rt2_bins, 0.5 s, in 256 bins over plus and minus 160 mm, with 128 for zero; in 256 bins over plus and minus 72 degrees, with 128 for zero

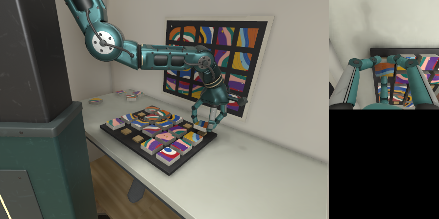R 130 -465 897, 0 0 -100, -27 96 0, 41, tips 0 -17 151, 14 8 151, -46 27 153. Base. Camera -405 -261 1194, 91 -7 -41, -5 -100 6

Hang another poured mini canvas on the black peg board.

0 129 126 117 128 128 128 210 128 128 128 128 128 128 128 128 128 128 128 128
